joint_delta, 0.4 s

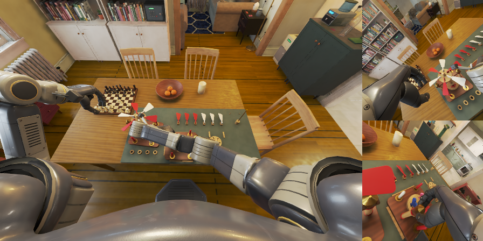R joints -40 46 -43 43 1 -107 130, 415 89 190, -1 -4 -100, 43 -90 3, 19, tips 14 29 124, 23 63 125, 6 63 124, -10 43 56, -22 42 51. L joints 76 53 -48 117 61 -102 3, 413 341 477, 0 0 -100, -99 17 0, 23, tips 15 -27 125, 24 -66 125, 6 -66 125, -10 -40 66, -21 -39 59. Torso joints 776. Base. Head 0 58. Camera 102 3 873, 53 0 -85, 0 -100 0

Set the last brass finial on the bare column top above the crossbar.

R451561575361539495613485t502510498i499495499m500495498r500500500l501499501 L500500500501500500501501t500500500m500500500r500500500l500500500
